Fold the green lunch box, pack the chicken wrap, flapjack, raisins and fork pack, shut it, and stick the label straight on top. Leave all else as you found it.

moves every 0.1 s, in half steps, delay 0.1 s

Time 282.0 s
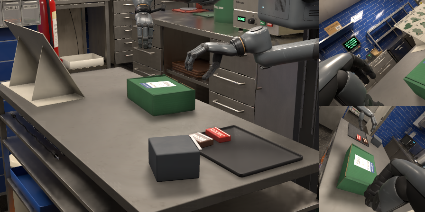C517 R491597759501599483506483402000t515539623i524549624m506550624r487551621e557555845 L532597657443582492581557512050t516487624i527420625m506420625r484420621e659561625

hold
Ri500503500
Ri500503500
Rt501502499i500503500
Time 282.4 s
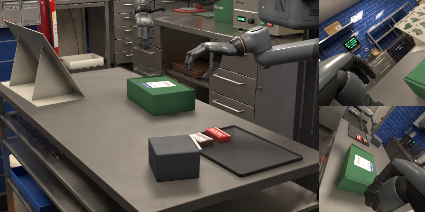C517 R491597759501599483506483402000t515539623i524549624m506550624r487551621e557555844 L532597657443582492581557512050t516487624i527420625m506420625r484420621e659561625

R501500503i500505501r500501500
R501496512t500496500i501511502m500506501r499506501
R502490521t500486501i502519502m500517501r499511500
R501488527t500479501i502525501m500521501r498522501
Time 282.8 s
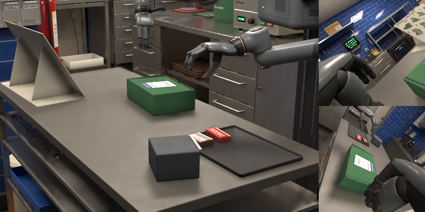C517 R491596761501599483506483402000t515537623i524553626m506553625r487555622e557555845 L532597657443582492581557512050t516487624i527420625m506420625r484420621e659561625

R503488528i502519499m500514499r498517500
R504488526t501490499i501511498m500510499r499512499
R502488525t501497500
R502488525
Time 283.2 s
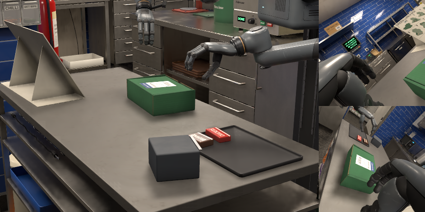C517 R492594767501599483506483402040t516518623i526575625m506573624r485574621e560553848 L532597657443582492581557512050t516487624i527420625m506420625r484420621e659561625

R500488524
R502494516
Rt501501500i500499500
hold
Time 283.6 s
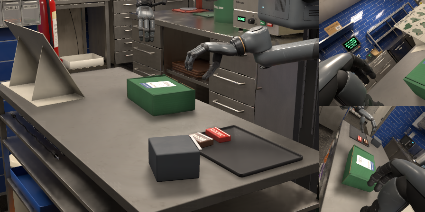C517 R492592771501599483506483402042t516517624i526576625m506575624r485575621e561551850 L532597657443582492581557512050t516487624i527420625m506420625r484420621e659561625

hold
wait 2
R498500499
hold
hold
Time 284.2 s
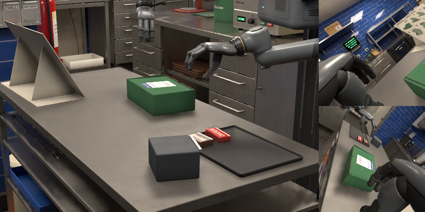C517 R492592771501599483506483402040t517518624i526575625m506575624r485575621e561551850 L532597657443582492581557512050t516487624i527420625m506420625r484420621e659561625

hold
hold
hold
hold
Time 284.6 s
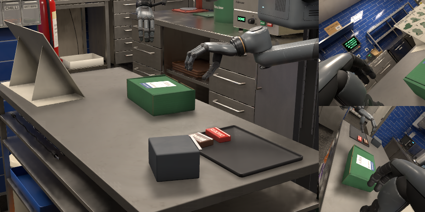C517 R492592771501599483506483402040t517518624i526575625m506575624r485575621e561551850 L532597657443582492581557512050t516487624i527420625m506420625r484420621e659561625

hold
hold
hold
hold
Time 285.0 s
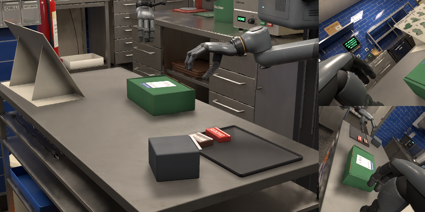C517 R492592771501599483506483402040t517518624i526575625m506575624r485575621e561551850 L532597657443582492581557512050t516487624i527420625m506420625r484420621e659561625

done
